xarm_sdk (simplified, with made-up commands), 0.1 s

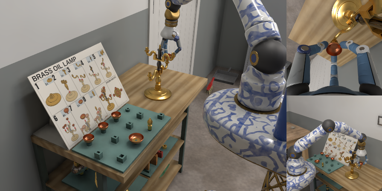R 567 -216 175, 4 2 -100, 94 34 5, 34, tips 0 -25 146, 21 12 146, -22 12 146. Base. Camera -131 945 712, 51 -70 -49, -80 -59 1
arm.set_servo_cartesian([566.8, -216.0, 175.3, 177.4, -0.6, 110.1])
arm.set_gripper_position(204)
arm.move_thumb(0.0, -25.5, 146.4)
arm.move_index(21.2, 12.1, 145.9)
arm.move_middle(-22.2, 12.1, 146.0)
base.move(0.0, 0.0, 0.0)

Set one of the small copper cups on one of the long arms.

arm.set_servo_cartesian([566.9, -216.1, 172.0, 177.4, -0.6, 110.1])
arm.set_gripper_position(115)
arm.move_thumb(0.0, -14.6, 141.9)
arm.move_index(9.2, 6.1, 140.9)
arm.move_middle(-9.2, 3.4, 139.5)
base.move(0.1, 0.0, 0.0)
